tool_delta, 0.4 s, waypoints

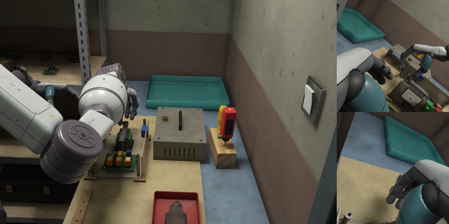R -155 644 1211, 0 100 0, 44 0 90, 39, tips 27 24 154, 33 84 155, 9 83 154. L -395 613 1231, 56 39 -73, -80 0 -60, 105, tips 21 5 153, 30 -121 155, 6 -121 154. Base. Camera 1549, 1 45 89, 100 -3 0

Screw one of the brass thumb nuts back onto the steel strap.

R483519499500500500489t497511499i501500500m500500500 L500500500t500500501m499500500 B500500500
